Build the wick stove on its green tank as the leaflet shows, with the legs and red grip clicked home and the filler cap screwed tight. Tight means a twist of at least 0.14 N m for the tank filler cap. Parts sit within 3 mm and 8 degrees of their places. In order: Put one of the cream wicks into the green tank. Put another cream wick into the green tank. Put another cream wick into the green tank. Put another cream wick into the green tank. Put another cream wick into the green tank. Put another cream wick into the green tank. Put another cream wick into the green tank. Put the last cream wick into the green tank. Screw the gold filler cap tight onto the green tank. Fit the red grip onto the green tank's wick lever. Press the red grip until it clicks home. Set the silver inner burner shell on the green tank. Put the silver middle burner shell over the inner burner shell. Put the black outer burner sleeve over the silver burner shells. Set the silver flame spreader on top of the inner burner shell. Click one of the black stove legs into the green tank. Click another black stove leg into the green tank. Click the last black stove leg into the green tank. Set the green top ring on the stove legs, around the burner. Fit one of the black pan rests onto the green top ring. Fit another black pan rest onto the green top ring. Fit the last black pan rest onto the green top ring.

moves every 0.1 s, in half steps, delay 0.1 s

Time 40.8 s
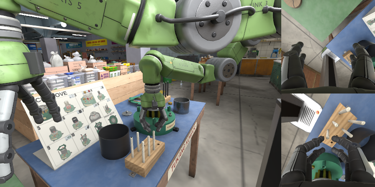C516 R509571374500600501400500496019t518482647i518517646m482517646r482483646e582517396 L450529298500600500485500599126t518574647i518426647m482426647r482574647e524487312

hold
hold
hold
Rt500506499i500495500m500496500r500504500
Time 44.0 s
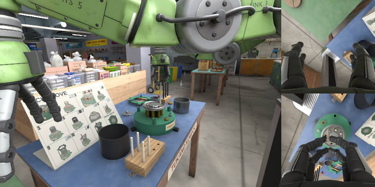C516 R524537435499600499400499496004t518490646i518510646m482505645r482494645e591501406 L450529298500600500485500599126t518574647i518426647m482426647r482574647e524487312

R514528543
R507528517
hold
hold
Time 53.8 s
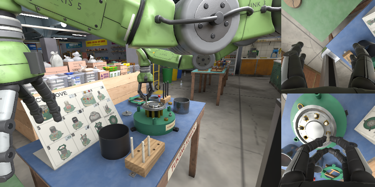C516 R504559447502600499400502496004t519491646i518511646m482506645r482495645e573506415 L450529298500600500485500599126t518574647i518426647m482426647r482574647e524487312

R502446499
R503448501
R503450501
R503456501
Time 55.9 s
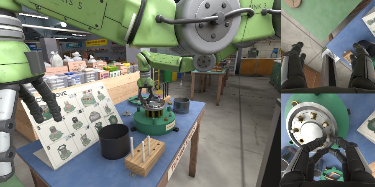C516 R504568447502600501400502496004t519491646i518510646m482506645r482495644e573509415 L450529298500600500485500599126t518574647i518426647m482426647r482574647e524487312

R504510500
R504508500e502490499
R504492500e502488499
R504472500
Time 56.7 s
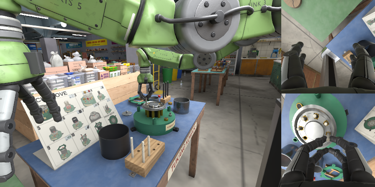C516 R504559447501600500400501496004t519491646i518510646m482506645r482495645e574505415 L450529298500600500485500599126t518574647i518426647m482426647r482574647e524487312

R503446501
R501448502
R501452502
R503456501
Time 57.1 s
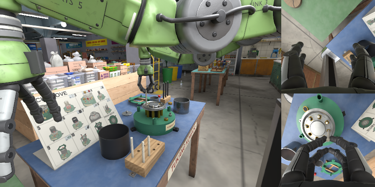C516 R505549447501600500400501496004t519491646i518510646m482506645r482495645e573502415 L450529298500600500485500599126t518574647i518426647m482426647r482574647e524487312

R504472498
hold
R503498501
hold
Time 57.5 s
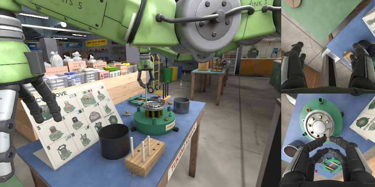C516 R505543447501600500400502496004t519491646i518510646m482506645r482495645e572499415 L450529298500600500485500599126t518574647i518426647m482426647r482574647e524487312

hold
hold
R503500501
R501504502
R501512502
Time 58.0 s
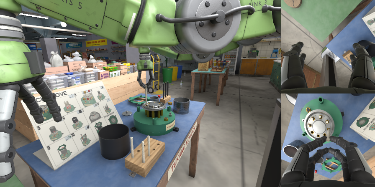C516 R505543447502600500400502496004t519491646i518510646m482506645r482495645e572499416 L450529298500600500485500599126t518574647i518426647m482426647r482574647e524487312

R503520501
R503532501
R503546501500500500500
R503570501
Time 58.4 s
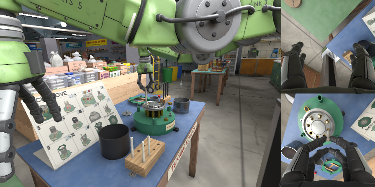C516 R504549447502600500400502496004t519491646i518510646m482506645r482495645e572501416 L450529298500600500485500599126t518574647i518426647m482426647r482574647e524487312

R503588501
R504586500
R504570498
R502540499
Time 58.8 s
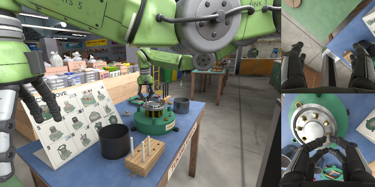C516 R505566447503600500400503496004t519491646i518510646m482506645r482495645e573507415 L450529298500600500485500599126t518574647i518426647m482426647r482574647e524487312

hold
hold
hold
R504508500t500509496i500488495m500489495r500509496
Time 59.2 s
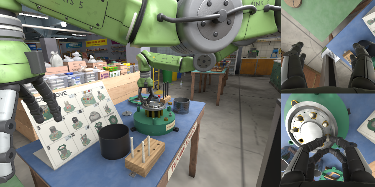C516 R504568447502600501400502496003t519491647i518510646m482506645r482496644e573509415 L451529298500600500485500599126t518574647i518426647m482426647r482574647e524487312

R504502500t500503499i500496499m500496499r500503499
R506480499t500499500i500501500m500501500r500499500
R505456493t500499500i500502500
R503444467t500498500m500501500r500498500
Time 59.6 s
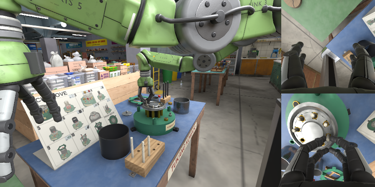C516 R504566447502600500400502496007t519489647i518512647m482508646r482494645e574509415 L450529298500600500485500599126t518574647i518426647m482426647r482574647e524487312

R502452436t500498500i500502500m500502500r500498500
R501468402t500495500i500505500m500506500r500494501e515492469
R503480378m500507500r500492501e519498463
R501492368r500493501e519504463
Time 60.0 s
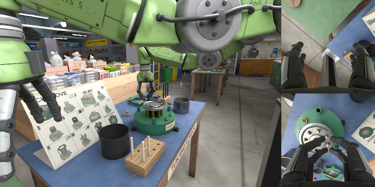C516 R504557432501600501400502496014t519485647i518515646m482512646r482490645e576507411 L451529298500600500485500599126t518574647i518426647m482426647r482574647e524487312

R499500364498500501500m500504501r500495501e513510466
R500502366r500497501e508508468
R500504366e504506469
R502508365
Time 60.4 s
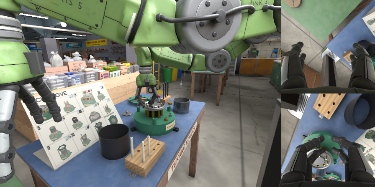C516 R504557404501600501400501496018t519483647i518517646m482516646r482484646e579508403 L450529298500600500485500599126t518574647i518426647m482426647r482574647e524487312

R502512365498500501500r500499500
R501520368
R500530377496500502500
R501544409496500502500
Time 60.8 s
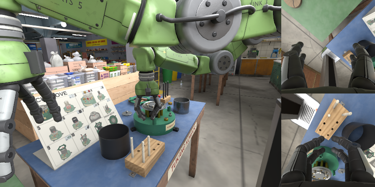C516 R504560376501600501400501496018t519483647i518517646m482517647r482483646e577510396 L450529298500600500485500599126t518574647i518426647m482426647r482574647e524487312

R502556444
R503556476
R503548494
R503528501
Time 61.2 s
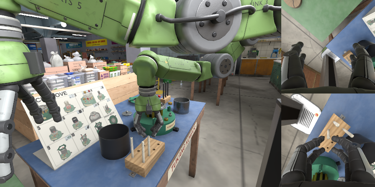C516 R504571366501600501400501496018t519483647i518517646m482517647r482483646e576513392 L450529298500600500485500599126t518574647i518426647m482426647r482574647e524487312

hold
hold
hold
Rt500504499i500498500m500497500r500502500
Rt500506499i500496500m500495500r500504500
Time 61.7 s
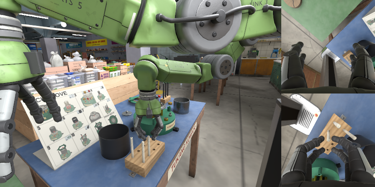C516 R504574366500600500400500496018t519483647i518517646m482517647r482483646e576514393 L450529298500600500485500599126t518574647i518426647m482426647r482574647e524487312

Rt500506500m500495500r500504500
Rt500504500i500496500m500495500r500504500
Rt500504500i500496500m500495500r500504500
Rt500505500i500496500m500495500r500504500
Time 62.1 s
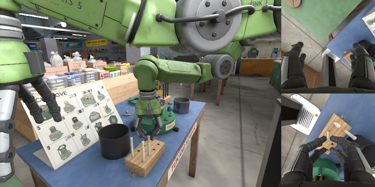C516 R504574366500600500400500496007t519490647i518513646m482511647r482488646e576514393 L450529298500600500485500599126t518574647i518426647m482426647r482574647e524487312

Rt499500500i500501500m500495500r500505500
Rm500495500r500505500
Rt500499499r500505500
Rt500504498i500495498m500496498r500503498
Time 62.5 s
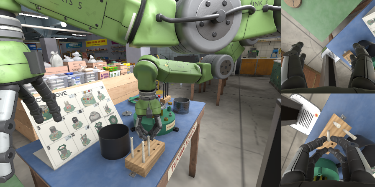C516 R504574366500600500400500496008t518490647i518514647m482506647r482492647e576514393 L450529298500600500485500599126t518574647i518426647m482426647r482574647e524487312

Rt500509497i500489496m500490495r500509495
Rt500512495i500483493m500485491r500514492
R503494501t500512495i500482492m500484491r500515492
R503472501m500485492
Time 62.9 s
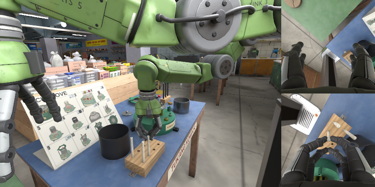C516 R504573366500600500400500496004t518492646i518512646m482504646r482493646e576514393 L450529298500600500485500599126t518574647i518426647m482426647r482574647e524487312

R503446501i500483493
R504428507
R506422520
R514428551
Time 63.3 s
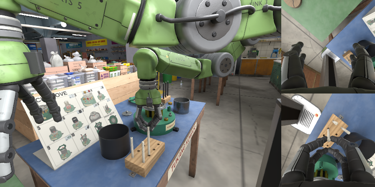C516 R504562367500600500400500496004t518493646i518512646m482504646r482493645e576512393 L450529298500600500485500599126t518574647i518426647m482426647r482574647e524487312

R522438583
R530448606
R530452615
R531456620
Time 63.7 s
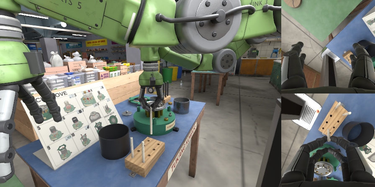C516 R508550384499600499400499496004t518493646i518512646m482504646r482493645e581508398 L450529298500600500485500599126t518574647i518426647m482426647r482574647e524487312

R531460620
R533464621
R532466623
R532468623
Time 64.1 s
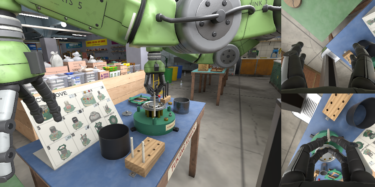C516 R515541412499600499400499496004t518493646i518512646m482504646r482493645e588502404 L450529298500600500485500599126t518574647i518426647m482426647r482574647e524487312

R533470625
R533476625
R532484623
R531498613
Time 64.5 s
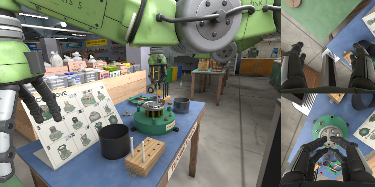C516 R520536434500600499400500496004t518493646i518512646m482504646r482493645e589499407 L450529298500600500485500599126t518574647i518426647m482426647r482574647e524487312

R526512595
R517526561
R511534528
R507526508503500501500
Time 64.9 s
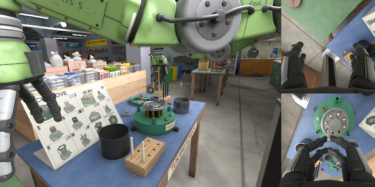C516 R524540450500600499400500496004t518493646i518512646m482504646r482493645e587498411 L450529298500600500485500599126t518574647i518426647m482426647r482574647e524487312

hold
Re504470495
hold
hold
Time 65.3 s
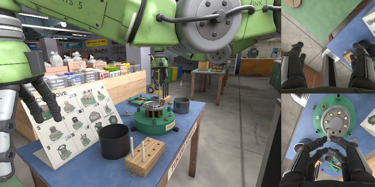C516 R525542451500600500400500496004t518493646i518512646m482504646r482493645e587501411 L450529298500600500485500599126t518574647i518426647m482426647r482574647e524487312

R505500502
R507504501
R507512501
R504522500
R503534501
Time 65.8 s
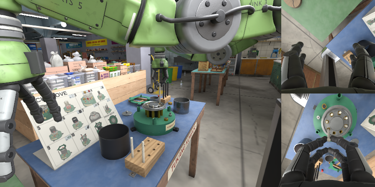C516 R525543451500600500400500496004t518493646i518512646m482504646r482493645e588502411 L450529298500600500485500599126t518574647i518426647m482426647r482574647e524487312

R502548499
R502572499
R502590499
R503588501
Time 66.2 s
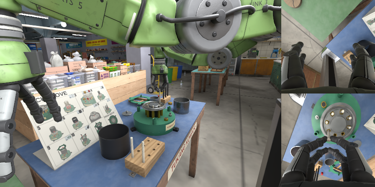C516 R525556451500600500400500496004t518493646i518512646m482504646r482493645e589509410 L450529298500600500485500599126t518574647i518426647m482426647r482574647e524487312

R503572501
R503542501
R502514499
hold
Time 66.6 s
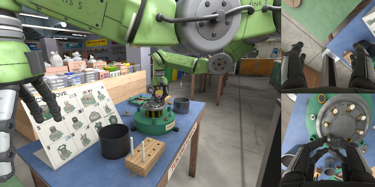C516 R525568451500600500400500496004t518493646i518512646m482504646r482493645e590512410 L450529298500600500485500599126t518574647i518426647m482426647r482574647e524487312

hold
Rt500508496i500487495m500489494r500511495
R504494500t500503499i500495499m500496499r500504499
R504472498t500499500i500501500m500501500r500499500
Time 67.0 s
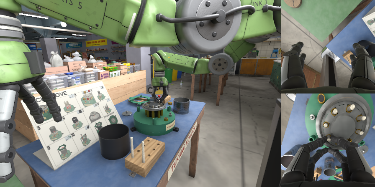C516 R525568451500600500400500496004t518493646i518512647m482505646r482493646e590513409 L450529298500600500485500599126t518574647i518426647m482426647r482574647e524487312

R499452494t500499500m500501500r500499500
R488448470t500498499i500502499m500501499r500498499
R476458438t500498500i500502500m500502500r500498500
R461470407t500495500i500506500m500507500r500494500
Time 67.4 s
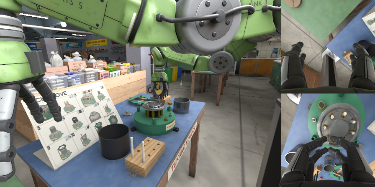C516 R524560447500600501400500496008t518490646i518514646m482506646r482491646e590511409 L450529298500600500485500599126t518574647i518426647m482426647r482574647e524487312

R452482390t500494500m500510500r500493500
R449490380t500495500i500502500m500508500r500494500
R448496378i500499500r500496501e474498485
R450500377e468496483
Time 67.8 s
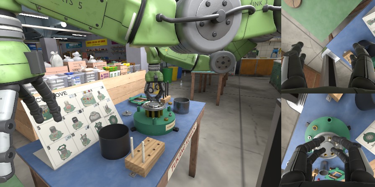C516 R513556424500600501400500496019t518484646i518519647m482515646r482484646e588510406 L450529298500600500485500599126t518574647i518426647m482426647r482574647e524487312

R450502377e460496481
R450504377
R448504378
R448508378m500501500
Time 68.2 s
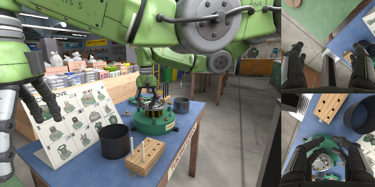C516 R503557398500600501400501496018t518483647i518517647m482516646r482483647e580509402 L450529298500600500485500599126t518574647i518426647m482426647r482574647e524487312

R448512378496500502500
R450520382
R455528390
R467542418
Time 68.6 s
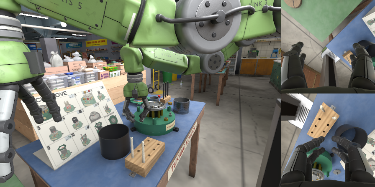C516 R492561373501600501400501496018t518483647i518517647m482517646r482483647e567508394 L450529298500600500485500599126t518574647i518426647m482426647r482574647e524487312

R481552451
R493554479
R500546496
R501528502
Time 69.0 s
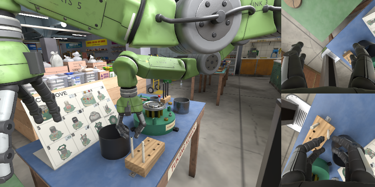C516 R488571364501600501400501496018t518483647i518517647m482517646r482483647e561508388 L450529298500600500485500599126t518574647i518426647m482426647r482574647e524487312

R502510504
hold
hold
Rt500503500i500497500m500498500r500503500
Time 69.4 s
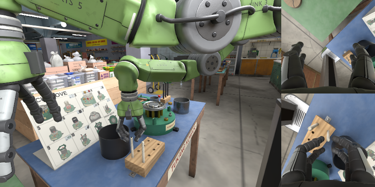C516 R488574364500600500400500496018t518483647i518517647m482517646r482483647e561509389 L450529298500600500485500599126t518574647i518426647m482426647r482574647e524487312

Rt500505500i500495500m500496500r500505500
Ri500495500r500505500
Rt500505500i500495500m500496500r500505500
Rt500505500i500495500m500496500r500505500
